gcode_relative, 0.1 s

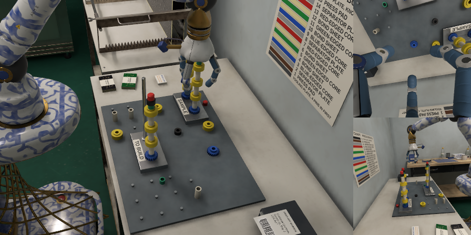R 564 -120 314, 0 -1 -100, 63 78 -1, 66, tips 0 -41 146, 35 20 147, -36 21 146. Base. Camera 313 -898 913, 19 72 -67, 97 -22 4

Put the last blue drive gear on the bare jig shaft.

G91 G1 X7.6 Y0.3 Z-12.7 A0.3 B-0.3 C-3.7 S65.8
